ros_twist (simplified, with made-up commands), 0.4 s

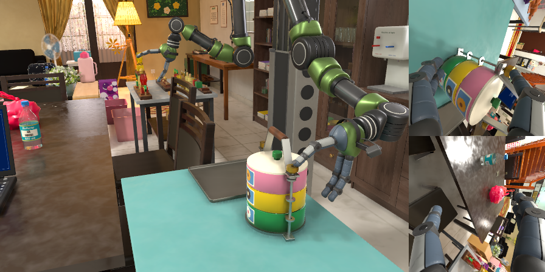R 474 -306 1087, 79 -17 -59, 58 -12 80, 126, tips 0 -75 146, 12 74 147, -12 74 147. L 260 768 945, 72 8 -69, 69 7 72, 120, tips 0 70 145, 12 -67 147, -12 -68 147. Base. Camera 695 1388 1288, -26 -91 -31, -96 28 -3

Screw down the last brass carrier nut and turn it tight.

right_twist: {linear: {x: -0.002, y: 0.002, z: 0.001}, angular: {x: 0.00, y: 0.00, z: 0.00}}
right_gripper: {position: 0.126}
right_thumb: {thumb_x: 0.000, thumb_y: 0.000, thumb_z: 0.000}
right_index: {index_x: 0.000, index_y: 0.000, index_z: 0.000}
right_middle: {middle_x: 0.000, middle_y: 0.000, middle_z: 0.000}
left_twist: {linear: {x: 0.047, y: -0.040, z: -0.003}, angular: {x: 0.00, y: 0.00, z: 0.00}}
left_gripper: {position: 0.104}
left_thumb: {thumb_x: 0.000, thumb_y: 0.000, thumb_z: 0.000}
left_index: {index_x: 0.000, index_y: 0.000, index_z: 0.000}
left_middle: {middle_x: 0.000, middle_y: 0.000, middle_z: 0.000}
cmd_vel: {linear: {x: 0.000, y: 0.000}, angular: {z: 0.000}}
